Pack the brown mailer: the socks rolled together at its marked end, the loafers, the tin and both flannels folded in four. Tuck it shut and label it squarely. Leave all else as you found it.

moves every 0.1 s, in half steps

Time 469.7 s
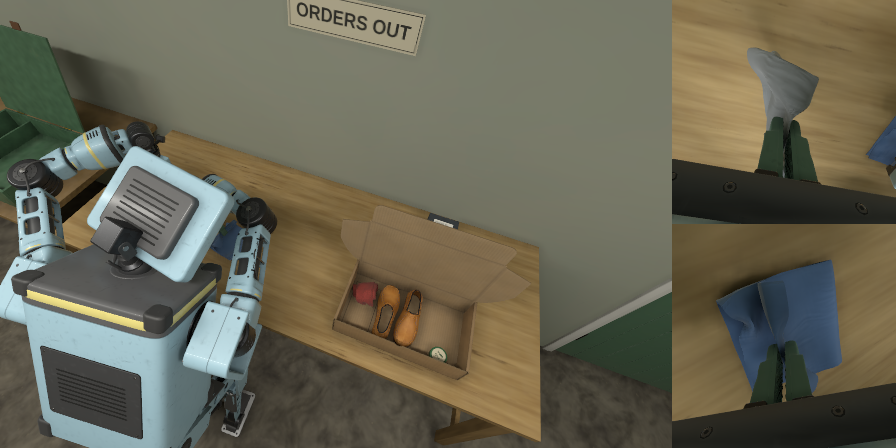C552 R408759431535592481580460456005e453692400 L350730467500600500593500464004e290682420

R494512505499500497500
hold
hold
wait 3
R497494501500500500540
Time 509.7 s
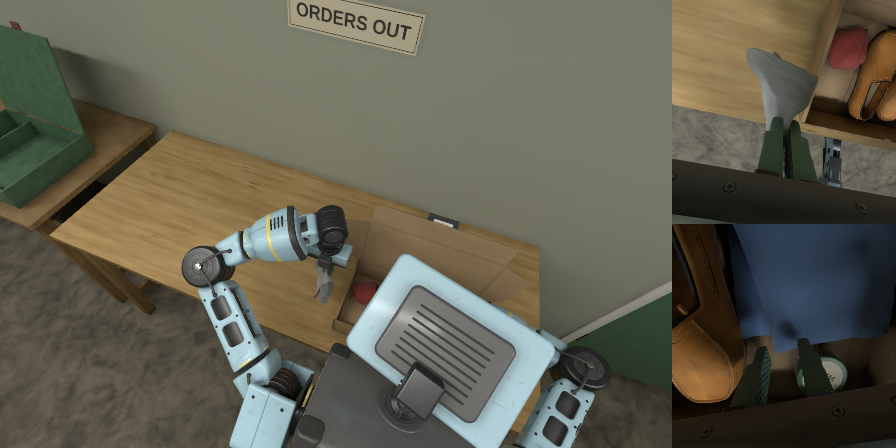C552 R591763336503600500599497483029e656695298 L507704364500600500594500465004e435673348

R500522500
R500518500
R500514500
R500510500
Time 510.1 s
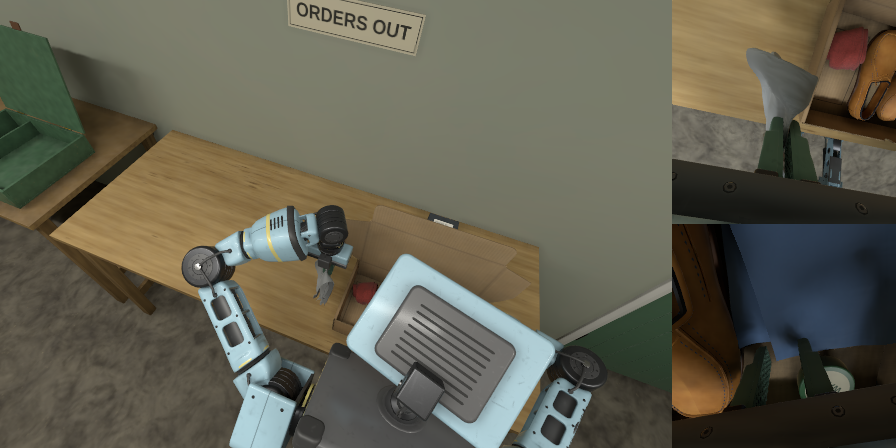C552 R591766336503600500599497483029e655697299 L507704364500600500594500465004e435673348

R500510500
hold
hold
R506510499499500502471
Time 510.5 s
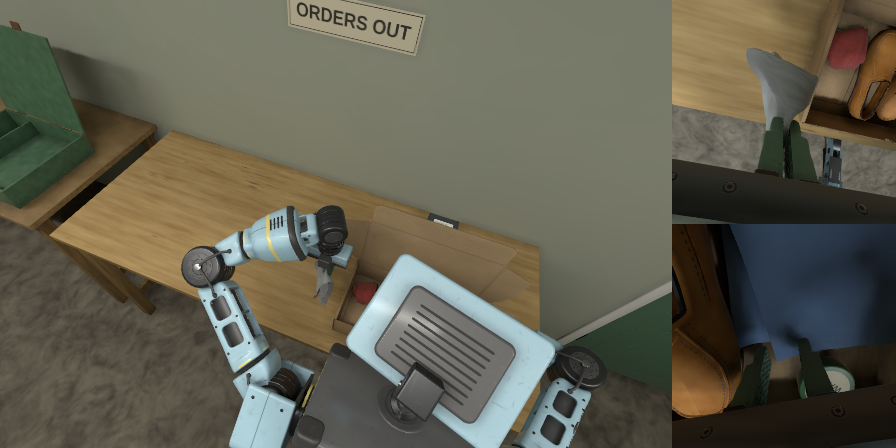C552 R591766336504600500598496483028e655697299 L506704364500600500594500465004e435673348

R511510498
R508510498499500502500
hold
hold
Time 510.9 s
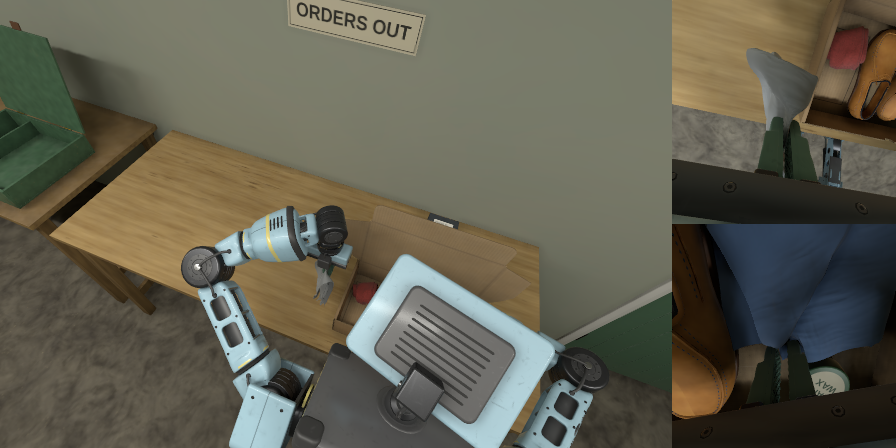C552 R592766336504600500598496483009e656697298 L506704364500600500594500465004e435673348

hold
hold
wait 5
R502508501
R502504501
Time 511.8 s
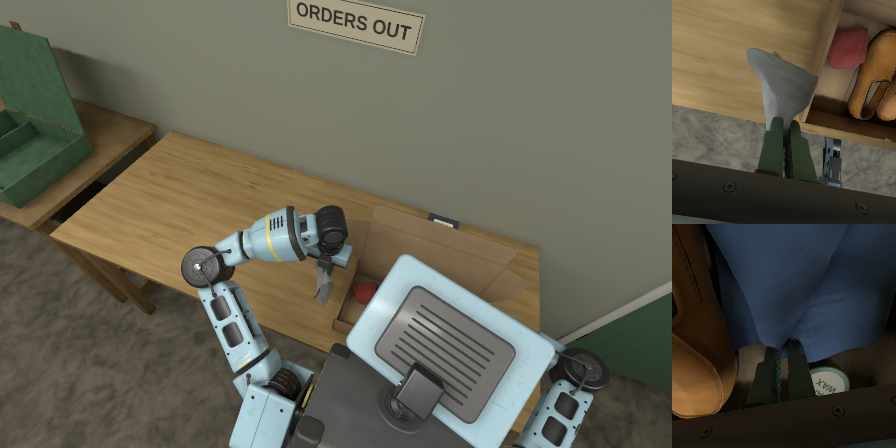C552 R592766336504600500598496483009e656697298 L506704364500600500594500465004e435673348

hold
R502504501
hold
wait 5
R504486505
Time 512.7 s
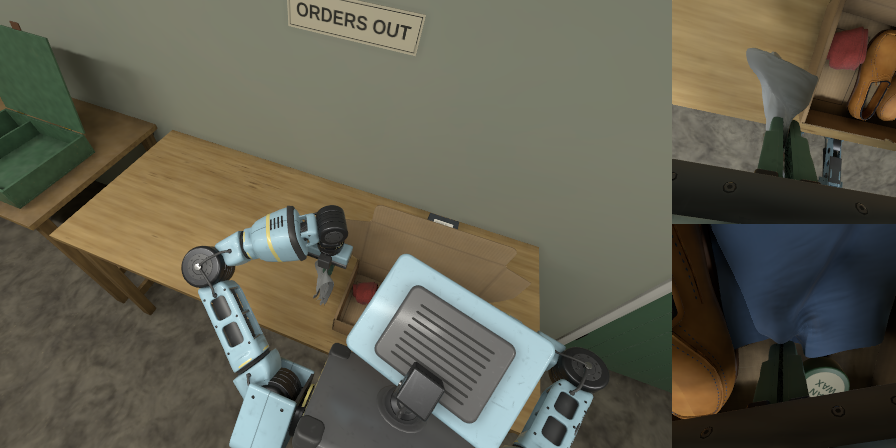C552 R592766336504600500598496483002e656697298 L506704364500600500594500465004e435673348

R505470511
R503464517500504500500
R504466519500508500500e493476503
R504468522500510500500
